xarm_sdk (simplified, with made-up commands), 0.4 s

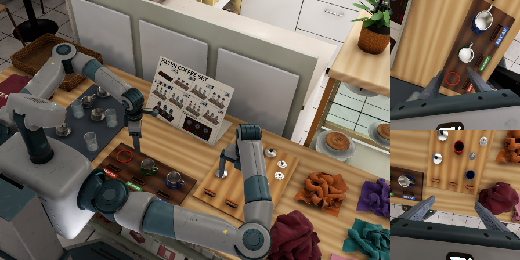R 428 -522 236, 0 0 -100, 0 -100 0, 128. L 471 -42 138, 1 -1 -100, -86 -51 0, 74. Base. Camera -382 -718 1381, 61 29 -73, 46 -89 3
right.set_servo_cartesian([428.2, -521.8, 236.4, -179.8, 0.2, 0.0])
right.set_gripper_position(850)
left.set_servo_cartesian([471.3, -42.3, 138.1, -179.7, -0.5, -59.3])
left.set_gripper_position(494)
base.move(0.0, 0.0, 0.0)

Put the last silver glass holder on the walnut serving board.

right.set_servo_cartesian([428.3, -521.8, 236.4, -180.0, 0.1, 0.0])
left.set_servo_cartesian([515.5, 64.4, 149.5, -179.9, -0.2, -42.9])
left.set_gripper_position(514)
base.move(-0.1, 0.0, 0.0)
